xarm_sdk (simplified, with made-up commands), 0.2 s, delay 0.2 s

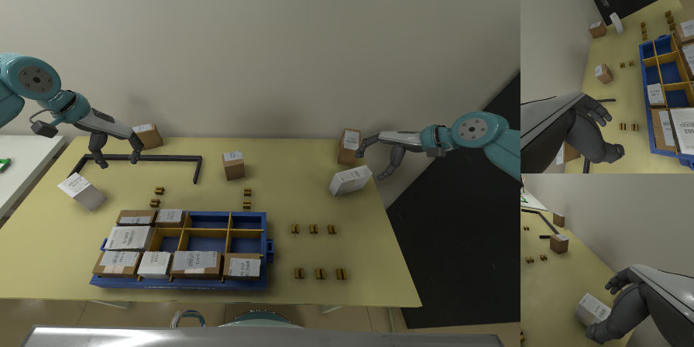R 510 -299 165, -13 30 -95, 91 41 0, 72, tips 16 5 124, 21 92 125, 4 92 125. L 469 359 216, -22 26 -94, -61 72 34, 46, tips 15 -16 124, 21 -77 125, 4 -77 125. Base. Head 1 52. Camera 125 1 611, 62 1 -79, 2 -100 0
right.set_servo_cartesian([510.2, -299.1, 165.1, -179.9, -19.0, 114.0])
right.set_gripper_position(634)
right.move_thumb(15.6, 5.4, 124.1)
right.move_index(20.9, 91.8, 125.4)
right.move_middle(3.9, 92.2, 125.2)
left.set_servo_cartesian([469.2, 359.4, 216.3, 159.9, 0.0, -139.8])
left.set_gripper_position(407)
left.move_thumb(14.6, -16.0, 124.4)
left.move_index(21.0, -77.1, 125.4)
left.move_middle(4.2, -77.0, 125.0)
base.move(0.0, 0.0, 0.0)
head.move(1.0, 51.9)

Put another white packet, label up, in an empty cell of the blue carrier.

right.set_servo_cartesian([543.9, -291.1, 123.4, -179.8, -16.1, 108.9])
right.set_gripper_position(532)
right.move_thumb(15.3, 12.3, 124.2)
right.move_index(20.8, 84.2, 125.4)
right.move_middle(3.9, 86.2, 125.2)
left.set_servo_cartesian([469.2, 359.4, 216.4, 160.0, 0.0, -139.8])
left.set_gripper_position(410)
left.move_thumb(14.6, -16.1, 124.4)
left.move_index(21.0, -76.8, 125.4)
left.move_middle(4.3, -76.8, 124.9)
head.move(0.8, 52.0)
